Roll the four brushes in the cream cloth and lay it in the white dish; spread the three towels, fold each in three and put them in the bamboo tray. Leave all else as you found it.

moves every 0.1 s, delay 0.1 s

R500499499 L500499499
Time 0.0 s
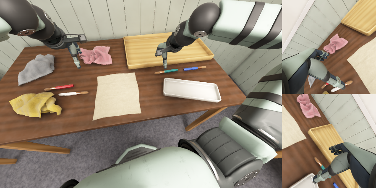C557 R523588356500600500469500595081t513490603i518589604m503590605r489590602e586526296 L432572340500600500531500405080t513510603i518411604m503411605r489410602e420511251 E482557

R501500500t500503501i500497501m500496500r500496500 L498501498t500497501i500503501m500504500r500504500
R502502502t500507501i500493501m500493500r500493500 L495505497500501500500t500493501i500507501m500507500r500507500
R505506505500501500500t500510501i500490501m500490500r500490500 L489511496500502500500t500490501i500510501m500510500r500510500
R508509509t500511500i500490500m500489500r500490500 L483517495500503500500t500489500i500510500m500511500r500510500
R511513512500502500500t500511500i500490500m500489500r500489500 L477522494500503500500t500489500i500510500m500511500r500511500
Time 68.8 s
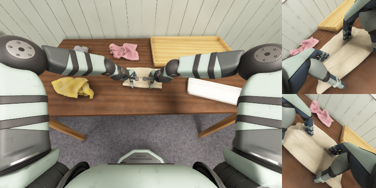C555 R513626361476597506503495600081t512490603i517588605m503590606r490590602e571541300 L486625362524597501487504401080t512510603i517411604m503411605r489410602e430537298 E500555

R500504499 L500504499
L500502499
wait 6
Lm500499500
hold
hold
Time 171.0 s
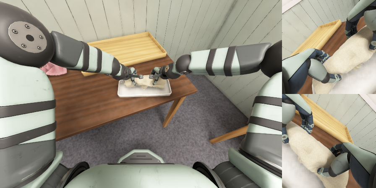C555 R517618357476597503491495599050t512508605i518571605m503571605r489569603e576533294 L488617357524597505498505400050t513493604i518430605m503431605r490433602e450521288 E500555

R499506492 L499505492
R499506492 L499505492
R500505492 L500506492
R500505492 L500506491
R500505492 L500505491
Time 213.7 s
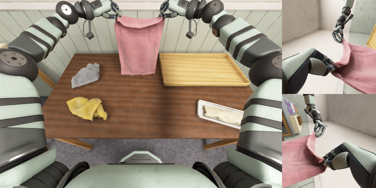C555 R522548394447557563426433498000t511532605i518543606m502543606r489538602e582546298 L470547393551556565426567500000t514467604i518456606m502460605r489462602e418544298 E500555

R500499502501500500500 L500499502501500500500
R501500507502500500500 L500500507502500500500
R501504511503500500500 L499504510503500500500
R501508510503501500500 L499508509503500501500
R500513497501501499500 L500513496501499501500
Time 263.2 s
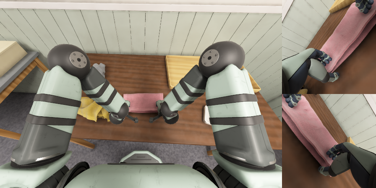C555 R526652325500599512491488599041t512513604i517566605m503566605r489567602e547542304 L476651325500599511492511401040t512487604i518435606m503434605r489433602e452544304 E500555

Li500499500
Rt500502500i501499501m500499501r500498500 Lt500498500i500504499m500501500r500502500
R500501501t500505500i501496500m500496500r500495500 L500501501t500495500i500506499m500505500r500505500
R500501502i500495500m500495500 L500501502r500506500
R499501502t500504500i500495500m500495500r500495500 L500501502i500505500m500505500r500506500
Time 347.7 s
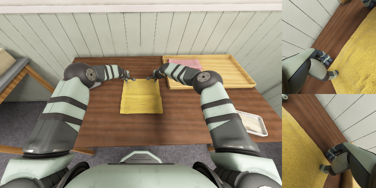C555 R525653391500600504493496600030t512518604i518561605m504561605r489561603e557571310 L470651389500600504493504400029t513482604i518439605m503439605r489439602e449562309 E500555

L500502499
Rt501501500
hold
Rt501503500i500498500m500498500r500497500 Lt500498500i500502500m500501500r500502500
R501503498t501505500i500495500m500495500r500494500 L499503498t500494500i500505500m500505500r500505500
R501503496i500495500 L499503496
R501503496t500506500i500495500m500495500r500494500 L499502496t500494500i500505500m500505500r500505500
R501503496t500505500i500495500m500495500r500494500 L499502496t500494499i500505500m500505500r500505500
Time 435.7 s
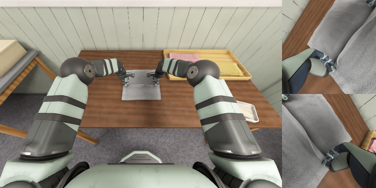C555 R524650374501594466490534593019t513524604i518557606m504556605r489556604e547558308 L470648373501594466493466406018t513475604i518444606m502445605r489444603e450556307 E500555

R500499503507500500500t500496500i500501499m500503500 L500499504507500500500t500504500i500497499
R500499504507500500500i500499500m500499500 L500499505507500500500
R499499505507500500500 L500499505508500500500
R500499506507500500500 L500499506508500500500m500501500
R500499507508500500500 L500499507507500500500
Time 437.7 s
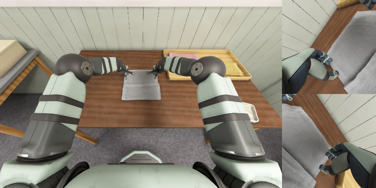C555 R524642389501600499490501599030t512518604i518561605m503561605r490561603e548555307 L470640388500600500493500400030t513483605i518439605m503440605r490439602e450553306 E500555

hold
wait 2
L500499498 B503500500
B511500501
B523500501
B533500502
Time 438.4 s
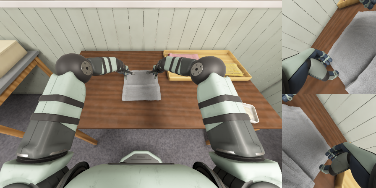C555 R524641390500600500490500599030t512518604i518561605m503561605r490561603e548555308 L470639389500600500493500400030t513483605i518439605m503440605r490439602e450553307 E500555

B539500502
B540500503
B537500502
B530500502
B518500501
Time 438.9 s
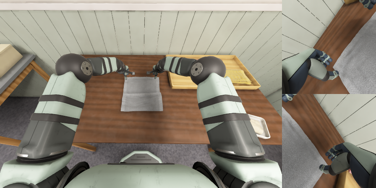C556 R524642389501600499490501599030t512518604i518561605m503561605r490561603e548555305 L470641387500600500493500400030t513483605i518439605m503440605r490439602e450552303 E500555

L500497496
hold
hold
hold
hold
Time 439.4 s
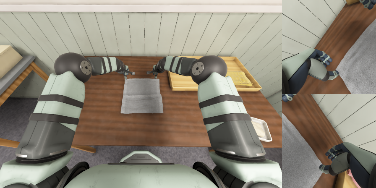C555 R524641390500600500490500599030t512518604i518561605m503561605r490561603e548555308 L470639388500600500493500400030t513483605i518439605m503440605r490439602e450552307 E500555

hold
hold
hold
hold
hold
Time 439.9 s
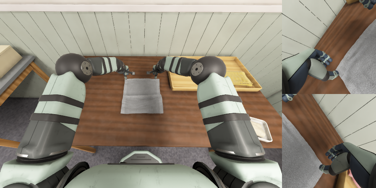C555 R524641389501600499490501599030t512518604i518561605m503561605r490561603e548555307 L470640388500600500493500400030t513483605i518439605m503440605r490439602e450552306 E500555

R501502499 L500502499
R501505499501500500500 L501505500501500500500
R502509499502501500500 L502509500502500500500
R504512498503501500500 L502512501503500500500
R504514498503501500500 L502514501503499500500
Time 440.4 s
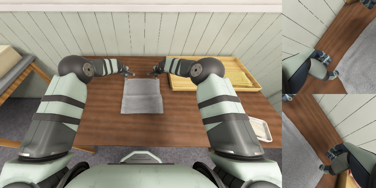C555 R525644390500600501491499600030t512518604i518561605m503561605r490561603e548556308 L471643389500600502493502400030t513483605i518439605m503440605r490439602e450554307 E500555

R504514499503502501500 L503514501503499500500
R503511499 L502511500
R502506499 L501506500
R501501499501500500500 L501502499501500500500
L500500499
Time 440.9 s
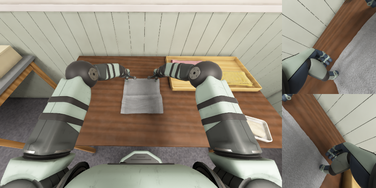C555 R526650390500600505492495600030t512518604i518561605m503561605r490561603e549560309 L471649390500600505494505400030t513483605i518439605m503440605r490439602e451560308 E500555

hold
hold
R500501499 L500501498499500500500
R500503499499500500500 L500503498
R499504498 L500503498499500500500
R500503498499500500500 L500503498
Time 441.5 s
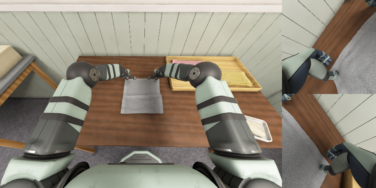C555 R526651390500600504492496600030t512518604i518561605m503561605r490561603e549561309 L471650390500600504494504400030t513483605i518439605m503440605r490439602e452561308 E500555

R500501499
hold
hold
hold
L500500499
R500501499 L500501499
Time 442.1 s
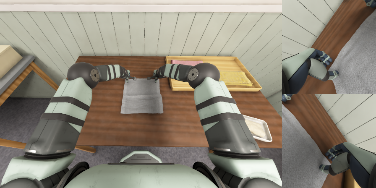C555 R526652390500600503492496600030t512518604i518561605m503561605r490561603e549562309 L472651390500600504494504400030t513482605i518439605m503440605r490439602e452561308 E500555

R500502499 L500502499
R500502498 L499502499
R500502498t500501500 Lt500499500
R500503499
R500503499 L500502498
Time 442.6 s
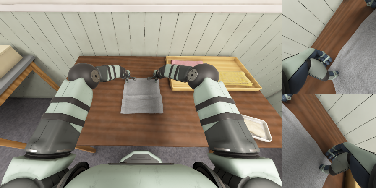C555 R526653390500600504492496600030t512518604i518561605m503561605r490561603e548563309 L471651390500600504494504400030t513482605i518439605m503440605r490439602e452562308 E500555

hold
L500502499
hold
Rt501500501
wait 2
R500503498t501503500i500496500m500497500r500496500 Lt500497500i500502500m500503500r500504500
R500503497t500506500i500494500m500495500r500494500 L499502497t500495500i500503500m500505500r500505500
R500502496i500494500m500495500r500494500 L499502496i500503500r500505500
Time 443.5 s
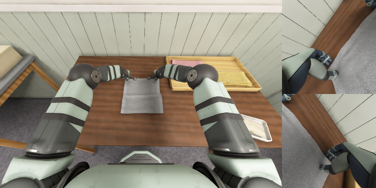C555 R526653390500600503492497600027t512519605i518559606m503559605r490559603e548564310 L472652390500600504494504400028t512481605i518440605m503441605r490441602e452563309 E500555

R501502496t501506500i500494500m500495500r500494500 L499502496t500495500i500503500m500505500r500505500
R501503496t501506500i500494500m500495500r500494500 L499502497t500495500i500503500m500505500r500505500
R500503496t501506500i500494500m500495500r500494500 L499502497i500503500m500505500r500505500
R500503497t500507499i500493499m500495500r500494499 L500502497t500496500i500503501m500505500r500505500
Rt500507499i500492499m500495500r500494499 Lt500495500i500503501m500505500r500505500
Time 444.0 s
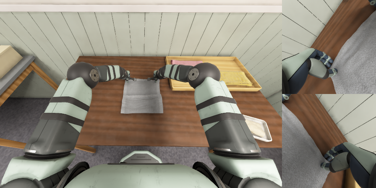C555 R526653389500600504492496600013t512525605i518551606m503551605r490550603e549562310 L471652389500600504494504400016t513475605i518445605m503449605r490449602e452561309 E500555

R501502499t501507500i500493500m500495500r500494500 Lt500495500i500504500m500505500r500505500
Rm500495500 Lt500495500i500506500m500505500r500505500
Rt501506500i500493499m500495500r500495500 Lt500494500i500506500m500506500r500506500
R500503499t500503499i500493498m500494500r500495500 Lt500494500i500506500m500506500r500506500
R500503499i500494498m500494499 L499503499t500493500i500507500m500507499r500506500
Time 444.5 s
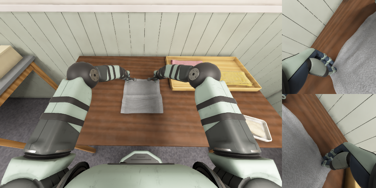C555 R526653389500600504492496600003t513529606i518544606m503545606r490542602e549562310 L471651389500600504494504400005t513471605i518451606m503454607r490457603e452561309 E500555

Rt500507498i499497499m501497499r500497500 L499503499499500500500t500498499i500507499m500504498
Rt501521493i498491496m501495496 Li500508498m501503498
Rt503533486i498484493m501492495 Lt500487497m501506497
Rt505540478i498478488m501489493 Lt502473490i499511495m501510495
Lt504462482i498518491m501513494
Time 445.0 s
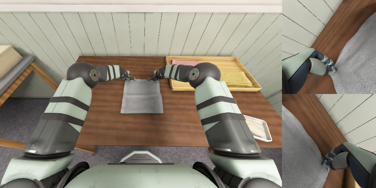C555 R526653389500600504492496600000t512530605i517543606m503543606r490538603e549562310 L471651389500600504494504400001t513471606i518457606m503456607r490462603e452561309 E500555

L500503498t504460478i497521489m502514493
L500503498
Lt504462478m500514492
hold
hold
R500500499 L500501498500500500500
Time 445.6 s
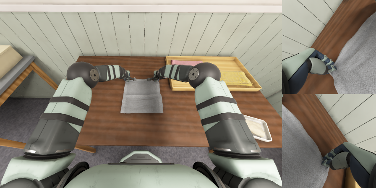C555 R526653389500600504492496600000t512531605i517543606m502544606r489539603e549562310 L471651389500600504494504400000t514468606i518455606m504457607r490462603e452561309 E500555

R500498498 L500499497i498523488
R500494498501500500500 L500495496501500500500
R500489496502500499500 L500490495
R500484494502500499500 L500485493502500500500
R500482493502500500500 L500483491502500500500
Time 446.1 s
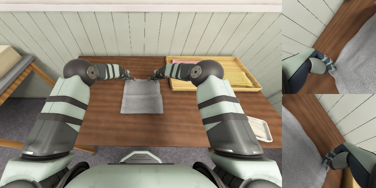C555 R526650387501600505492495600000t512531605i517543606m502544606r489539603e549559308 L471649387500600505494505400000t514468606i518455606m504456607r490462603e451558307 E500555

R500483491502500500500 L500482491502500500500
R500484490502500500500 L500484491
R500485489502500500500 L499485490502500500500
R500487490 L499487489
R500491493501500500500 L499492492
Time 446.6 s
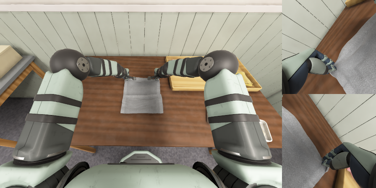C555 R526642383500600508492492599000t512531605i517543606m502544606r489539603e551550306 L471641382500600509494509401000t514468606i518455606m504456607r490462603e450548305 E500555

L500497496
hold
hold
hold
L500499499501500500500
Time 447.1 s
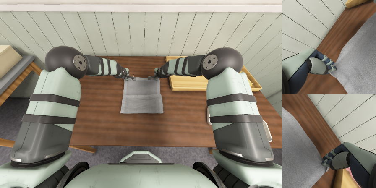C555 R526640382500600509492491599000t512531605i517543606m502544606r489539603e552547305 L471639381500600509494509401000t514468606i518455606m504456607r490462603e449546304 E500555

R500496495501500500500 L500496496
R500492491502500500500 L500492491502500500500
R500488487503500500500 L500488486502500500500
R500487485 L500487484503500500500
R500488484502500500500 L499488484
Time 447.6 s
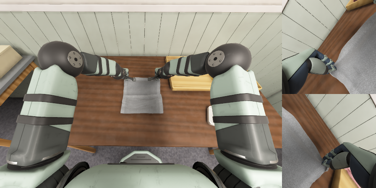C555 R526637379500599512492488599000t512531605i517543606m502544606r489539603e553544304 L472636378500599511493511401000t514468606i518455606m504456607r490462603e449542302 E500555

R500490484503500500500 L499491484502500500500
R500492484 L500493484502500500500
R500494484502500500500 L500494484503500500500
R500495483502500500500 L500494483
R500495482502500500500 L500494482502500500500
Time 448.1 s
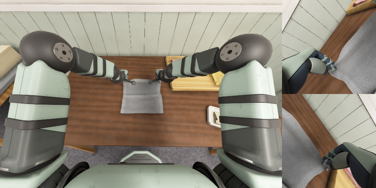C555 R526633371500599516492484598000t512531605i517543606m502544606r489539603e555537300 L472632370499599516493516402000t514468606i518455606m504456607r490462603e448535299 E500555

R500495481502500500500 L500495481
R500496481502500500500 L499496481502500500500
R500497482502500500500 L500497482
R500497482 L500498482502500499500
R500498482502500500500 L500499482502500500500
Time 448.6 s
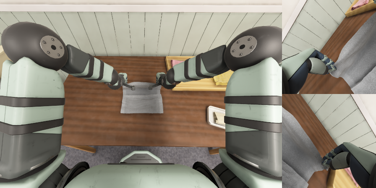C555 R526631362500598519492481598000t512531605i517543606m502544606r489539603e556532298 L472630361500598519493519402000t514468606i518455606m504456607r490462603e448530296 E500555

R500499482503500500500 L500499482502499500500
R500501482503500500500 L500501482502500500500
R500502482502500500500 L500502482503500500500
R500504482503500500500 L500503482503500500500
R500505482503500500500 L500504481503500500500
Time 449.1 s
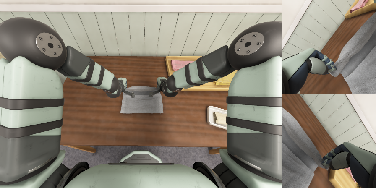C555 R526631353500597524492476597000t512531605i517544606m502544606r489539603e555529296 L472631352500597524494524403000t514468605i518455606m504456607r490462603e449528294 E500555

R500506482503500500500 L500505482503500500500
R499506483503500500500 L500506482503500500500
R499506483503500500500 L500507483503500500500
R500507483502500500500 L500507483503500500500
R500508484502500500500 L500508484
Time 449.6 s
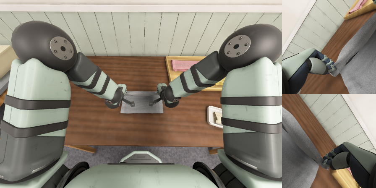C555 R526635345499596529492471595000t512531605i517544606m502544606r489539603e552531297 L472634343500596529493529404000t514467605i518455606m504456607r490462603e454529295 E500555

R500509485503500499500 L500509484502500500500
R500510485503501499500 L500510485503499500500
R500511485502501500500i498477488 L500511485e515519508
R500511486502500500500 L501511485502500500500e507521511
R500511486t505537479 L500512485e501524513
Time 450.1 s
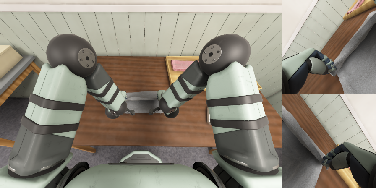C555 R527641337500594533492467594000t512531605i518544606m502544606r489539603e542539301 L472640336500594533494533406000t514467605i518455606m504456607r490462603e462538299 E500555

R499511486 L500512485e500525512
R499511486 L500511486e503524510
R499511487 L500511487500500500500
R500510489499501500500e496516506 L500510488499500500500
R500508491498501500500e501510504 L500508491498500500500
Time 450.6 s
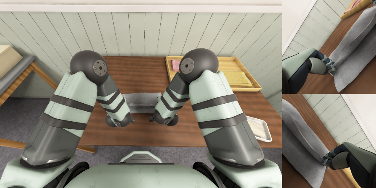C555 R526646331500594533492467594000t512531605i518544606m502544606r489539603e536547303 L472645330500594533494533406000t514467605i518455606m504456607r490462603e464548303 E500555

R501505494e500504502 L500504494
R500503495 L500502496
R500501497500500500500
hold
hold
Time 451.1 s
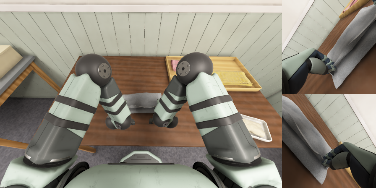C555 R527648329500595532493469595000t512531605i518544606m502544606r489539603e535550304 L472647328500595532494532405000t514467605i518455606m504456607r490462603e466550303 E500555

hold
hold
R499499496
R499499493
R499500491
R500500492
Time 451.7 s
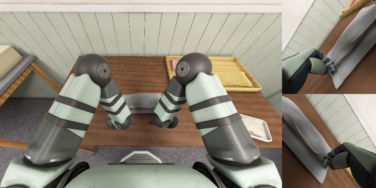C555 R526648328500595532493469595000t512531605i518544606m502544606r489539603e533550304 L472647328500595532494532405000t514467605i518455606m504456607r490462603e466550303 E500555

hold
hold
L500500498
hold
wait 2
R499500497
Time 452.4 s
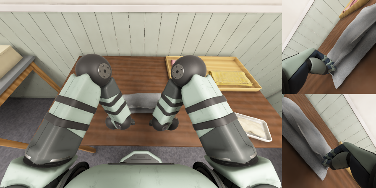C555 R527648327500595532493469595000t512531605i518544606m502544606r489539603e531552304 L472647328500595532494532405000t514467605i518455606m504456607r490462603e466550303 E500555

L500500497
hold
L500500498
hold
hold
R500500497499500500500t504533482i498481490m502491494r500501499 L500500497499500500500t503467482i498520490m500512493r500498500
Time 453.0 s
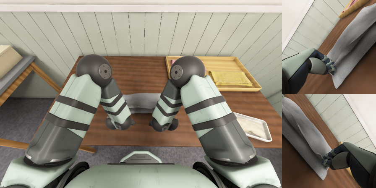C555 R526648327500595532492469595000t512531605i518544606m502544606r489539603e530552304 L472647328500595532494532405000t514467605i518455606m504456607r490462603e466551303 E500555

R501499496498500500500t502516493i499495497m501501498r499509500 L499499496498500500500t501485492i499506496m499500496r500494500
R501499495498500500500t500494499i500512500m501512500r500515500 L499499495497500500500t499507498i500490499m498487498r499482500
R500499494497500500500t500485500i500517500m500515500r499519500 L500500495496500500500t498516499i499486499m498487499r500480501
R500500494495500500500t500482500i500518499m500515500r501514500 L500500494496500500500t498518500i500484499m499484500r500487500
R500500493494500500500t500488500i500510499m500508499r501509499 L500500493495500500500t499512501i500490500m500491500r500491499
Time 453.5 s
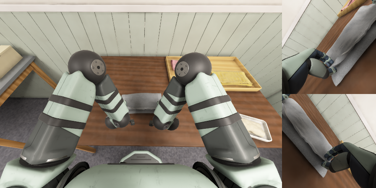C555 R527648325500596527493473596020t513524605i518556606m503557606r488556603e533550304 L471648326500596527494527404019t513476604i518444605m503444605r489444603e462548303 E500555

R500500492494500500500t500496500i500503500m500502500 L500500493494500500500t500504500i500496500m500497500r500495499
R500499492495500500500i500499500 L500499493494500500500
R499499492494500500500t500501500 L500499492494500500500i500501500
R499499491493500500500 L501499490494500500500
R500499490493500500500 L501499490494500500500
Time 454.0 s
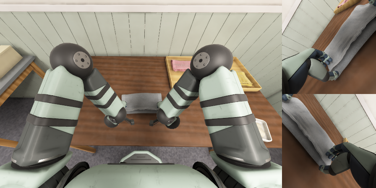C555 R527649322500599516493484598032t513517604i518562605m503561606r490562602e543544304 L471648323500599516494516402032t513483604i518438605m503439605r489438602e455543303 E500555

R500499489494500500500 L500499490493500500500
R499499488493500500500 L500499489493500500500
R499498488493500500500 L500498488493500500500
R500496489493500500500 L500496489493500500500
R500495491494500500500 L500494491494500500500
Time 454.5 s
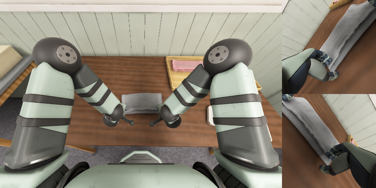C555 R527648315501600503493497600032t513517604i518561605m503561606r490562602e550539302 L471647317500600503494503400032t513483604i518438605m503439605r489438602e448538301 E500555

R500492493496500500500 L501492493496500500500
R500491495497499500500 L500491495497500500500
R500490498 L500490498
R500490501 L500490501
hold
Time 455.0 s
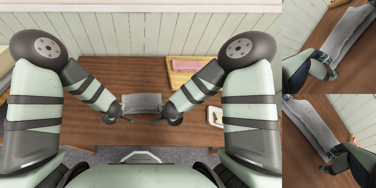C555 R527644314501600498492502600032t513517604i518561605m503561606r490562602e554535300 L472643315500600498494498400032t513483604i518438605m503439605r489438602e445534299 E500555

R499497500 L500497500
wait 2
R500500499
hold
L500500499
R500500500 L500500500
hold
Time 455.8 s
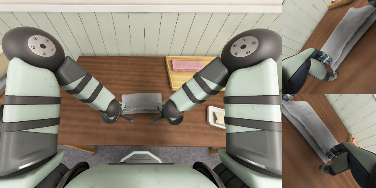C555 R527643314501600498492502600032t513517604i518561605m503561606r490562602e555533299 L472642315500600498494498400032t513483604i518438605m503439605r489438602e444532298 E500555

hold
hold
R500500500t500496500i500504500m500504500r500503500 L501500500t500504500i500496500m500496500r500496500
R499500502501500500500t500493500i500507500m500507500r500507500 L501500501501500500500t500506500i500493500m500493500r500494500
R498500504 L502501503502500500500i500494500
R498501506502500500500 L502502505503501500500
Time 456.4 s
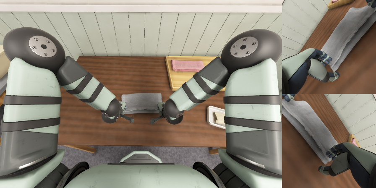C555 R526643315501600499492501600041t512513604i518566605m503566606r490567602e555534299 L472642316500600499494499400041t512487604i518434605m503434605r489434602e444533298 E500555

R497502508503500500500 L502503507503501500500
R497503509503499500500 L502504507503501500500
R497504510503499500500 L503504506504501500500
R498505509503499500500 L503505506504501500500
R498505508504500500500 L503506505504500500500
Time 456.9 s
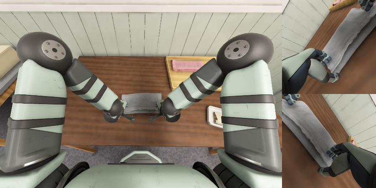C555 R525645320500600503491497600045t512510604i518568605m503568606r490569602e555536300 L473644320500600505492505400044t512489604i518432605m503432605r489432602e446536300 E500555

R497506508504500500500 L502507504504500500500e505512506
R497507507504500500500 L502507503503500500500
R498508504504500500500 L501508502503500500500
R499509502504500500500 L500508501
R499509500 L500507500502500500500
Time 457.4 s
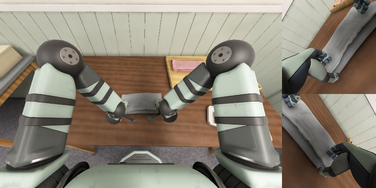C555 R524649325500599511491489599045t512510604i518568605m503568606r490569602e551542304 L474649323500599511492511401044t512489604i518432605m503432605r489432602e450542303 E500555

R500506499501500500500 L500505499
R500503499 L500503498
hold
hold
L500500499
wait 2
R500501499m500501499 L500501499
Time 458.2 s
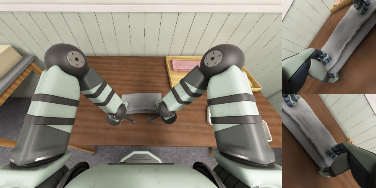C555 R524651325500599512491488599045t512510604i518568605m503568605r490569602e550544305 L474650323500599512492512401044t512489604i518432605m503432605r489432602e451544304 E500555

Lm500501500
R500501499i500501501
R499501499
Rm500500501 L500501499
R500501499
L500501499
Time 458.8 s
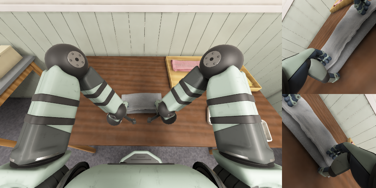C555 R524652325500599512491488599046t512510604i518568606m503569605r490569602e549545305 L474651323500599512492512401044t512489604i518432605m503432605r489432602e451544304 E500555

L500501499i500500501
R499501500
R499502500i500500499 L500502499
hold
R500501499
L500501499
Lr500499500
